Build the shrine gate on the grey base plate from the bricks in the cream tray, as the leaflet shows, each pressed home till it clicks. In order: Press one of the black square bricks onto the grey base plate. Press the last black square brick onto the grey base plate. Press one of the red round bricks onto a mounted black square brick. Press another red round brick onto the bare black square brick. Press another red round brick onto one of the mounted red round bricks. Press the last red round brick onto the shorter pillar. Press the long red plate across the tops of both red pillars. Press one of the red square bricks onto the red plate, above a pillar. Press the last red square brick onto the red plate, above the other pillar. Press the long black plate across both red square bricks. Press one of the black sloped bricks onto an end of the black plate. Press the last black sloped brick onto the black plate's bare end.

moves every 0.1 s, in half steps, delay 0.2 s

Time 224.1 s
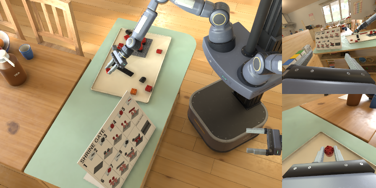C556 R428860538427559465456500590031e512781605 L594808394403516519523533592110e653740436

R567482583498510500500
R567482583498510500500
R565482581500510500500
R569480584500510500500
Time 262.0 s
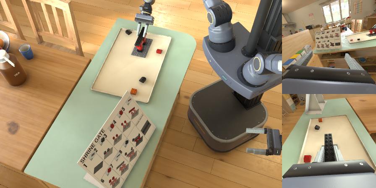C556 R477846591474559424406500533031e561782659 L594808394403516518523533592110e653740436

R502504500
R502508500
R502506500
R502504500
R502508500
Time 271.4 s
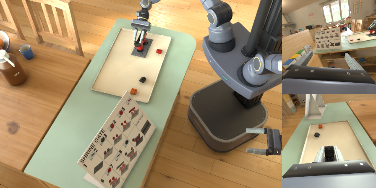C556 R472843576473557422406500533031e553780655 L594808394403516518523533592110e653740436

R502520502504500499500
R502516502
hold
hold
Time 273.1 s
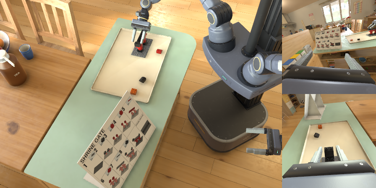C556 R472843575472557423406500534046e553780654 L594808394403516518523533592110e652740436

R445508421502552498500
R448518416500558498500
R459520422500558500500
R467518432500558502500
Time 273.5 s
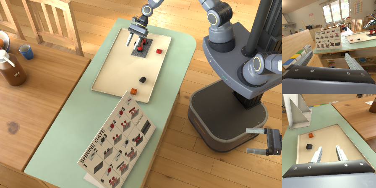C556 R461841561451558436421501561046e544769645 L594808394403516518523533592110e653740436

R476518438502560500500e435452358
R483522441502564498500e439474359
R497526446502566498500e443498362
R510526451502564498500
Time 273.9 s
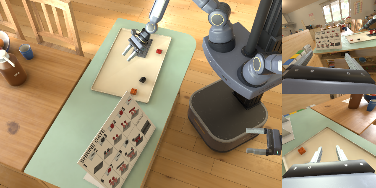C556 R454845546428558462454501589046e529756619 L594808394403516518523533592110e652740436

R524528452502564498500
R535528458502564498500
R548526465500564498500
R557524469500564498500
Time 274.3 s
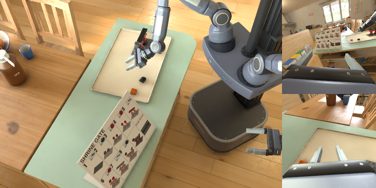C556 R457851536419559499499500600046e519758592 L594808394403516518523533592110e653740436

R564526474500560498500
R565526483500552498500
R557526491500542500500
R540530496500528500500
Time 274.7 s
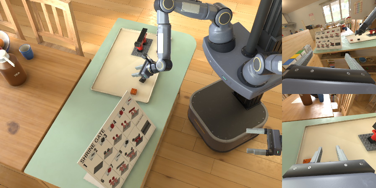C556 R467855530426560530538500593046e514768570 L594808394403516518523533592110e653740436

R520524500500514500500
R508512502
hold
hold
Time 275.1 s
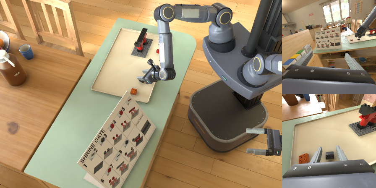C556 R476861528435560546557500582046e514775560 L594808394403516518523533592110e653740436

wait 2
R500520502
R500540502
R502542502
R502528502
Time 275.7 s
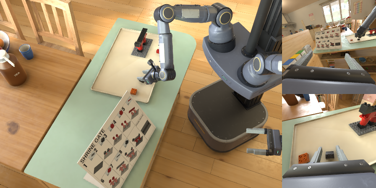C556 R476863528435560546558500582046e513776560 L594808394403516518523533592110e653740436

R500514502
hold
hold
R502498502500500500460
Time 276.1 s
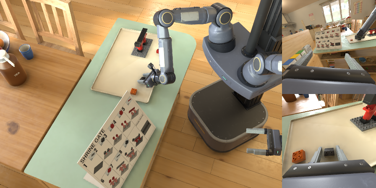C556 R476870528435560546558500582046e512781558 L594808394403516518523533592110e653740436

R502498502500500500460
R502498502498500500460
hold
R500498502500500500461
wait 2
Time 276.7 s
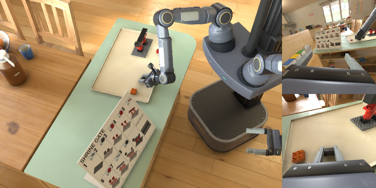C556 R476870528435560546558500582031e512781558 L594808394403516518523533592110e653740436

R502500502
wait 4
R502476502
R502450502
R500422502
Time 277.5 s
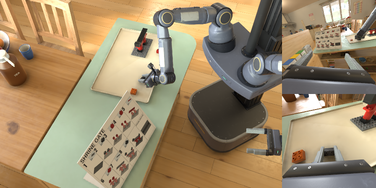C556 R476870528435560546558500582031e512781558 L594808394403516518523533592110e653740436

R497406504500500500500
R488388510500492500500
R476388518500480500500e523422566
R456412536500462500500
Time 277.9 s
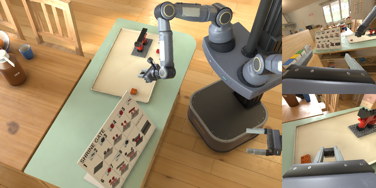C556 R476858528435560546557500582031e515770562 L594808394403516518523533592110e653740436

R442446553500446500500
R444478564500438502500
R453492568500436502500
R467498571498436500500
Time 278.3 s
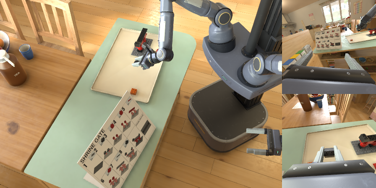C556 R467837534425560528534500594031e520755581 L594808394403516519523533592110e653740436

R478500575498436500500
R493500582500438500500
R506500581500440500500
R513500574498446500500
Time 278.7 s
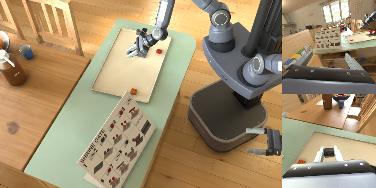C556 R459836549420560490488500599031e531746605 L594808394403516519523533592110e653740436

R518502573498452498500
R520502570500458500500
R527500577500456500500
R537500587500452500500
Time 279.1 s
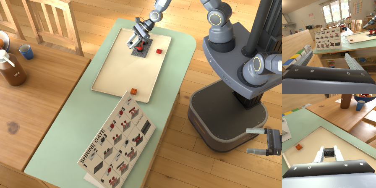C556 R461836565431560460450501587031e544748628 L594808394403516519523533592110e653741436

R545500599500450500500
R554500603498448502500
R562504605498448500500
R559512592498454500500
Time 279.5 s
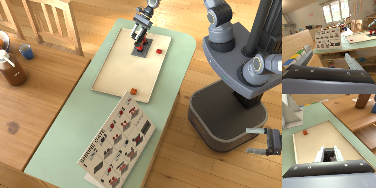C556 R469836583448561440424500565031e559763650 L594808394403516519523533592110e653741436

R550522574498464500500e523548525
R530534541498480498500e507542516
R517538518500490498500
R505524503
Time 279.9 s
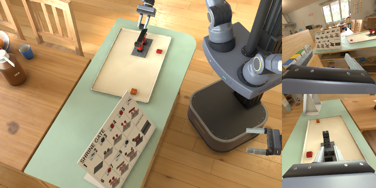C556 R479838601468560427408499539031e570775660 L594808394403516519523533592110e653740436

hold
hold
hold
hold
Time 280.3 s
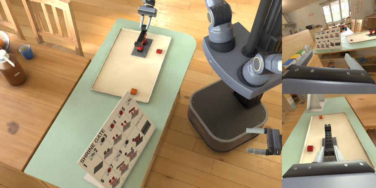C556 R482844605474560424406500533031e569779661 L594808394403516518523533592110e652741436

R500500498
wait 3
R502504500
R502508500
hold
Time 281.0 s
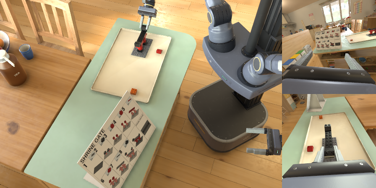C556 R482844605474560424406500533031e569779661 L594808394403516518523533592110e653741436

R500504500
R500508500
R502512500502500500500
R502518500504500499500
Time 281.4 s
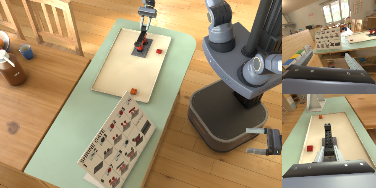C556 R482845604474560424406500533031e569780661 L594808394403516518523533592110e652741436

R502520500
hold
hold
hold
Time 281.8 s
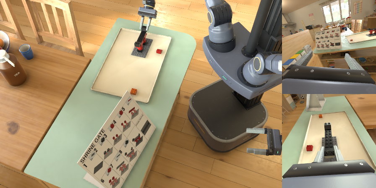C556 R482846604474560425406500533031e568780661 L594808394403516518523533592110e652741436

R502510500500500498500
R502502500498500500515
hold
hold
hold
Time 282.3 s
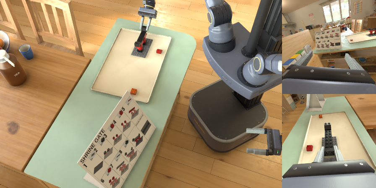C556 R482846605473560424406500533031e569780661 L594808394403516518523533592110e653741436

hold
R500498500
hold
hold
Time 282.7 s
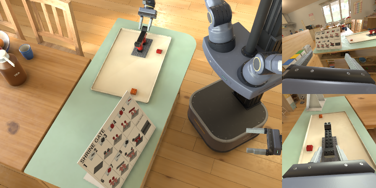C556 R482846605474560424406500533046e569780661 L594808394403516518523533592110e652741436

hold
R500484498
R499472496500500500460
R494470480502500500460
R490480461502500500460
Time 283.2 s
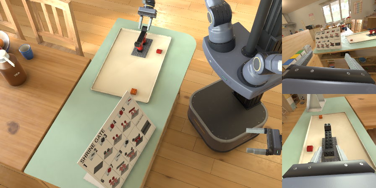C556 R482844604474560424406500533046e569779661 L594807394403516518523533592110e652741436

R486496450e475500493
R484508450500500498468
R486512458502500498500
R490510469
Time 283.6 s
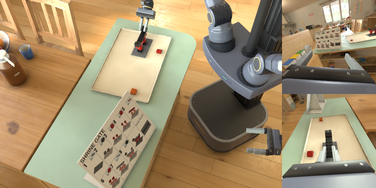C556 R480841597474561425406500533018e566776659 L594808394403516518523533592110e653740436

R495504485
hold
hold
hold
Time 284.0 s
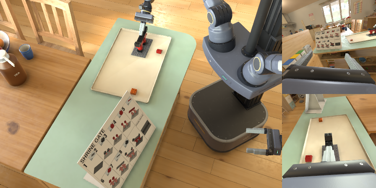C556 R477843591474562426406500533000e561776657 L594808394403516518523533592110e652740436

hold
R502508500
R502518500
R502524500502500500500
R502524500504500499500
R502522500504500499500
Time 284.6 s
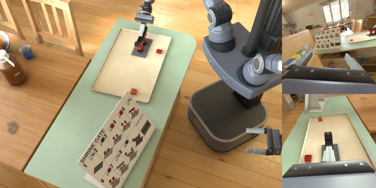C556 R477846591474562426406500533000e560778657 L594808394403516518523533592110e653740436

R502528502505500497500
R502528502505500497500
hold
hold
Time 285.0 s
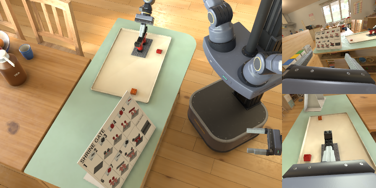C556 R477847591474563426406500533000e559778657 L594808394403516518523533592110e652740436

hold
R502512502
R504492503e503486496
R508466502
R517438497502500500540
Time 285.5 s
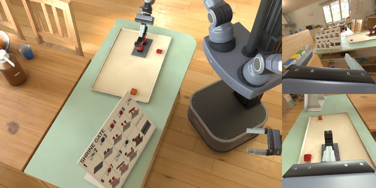C556 R478847590475563427406500533000e560778657 L594808394403516518523533592110e653741436

R534426495500500502540
R550428494496500501540
R563432493494500501540e567456500
R569440492494500501540e573464501
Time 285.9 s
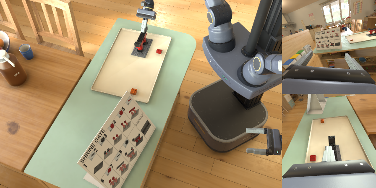C556 R482835590474564427406500533000e565769656 L594807394403516518523533592110e652740436

R567452491495498503540
R559460492495498503540
R546470493494500501530
R533476497
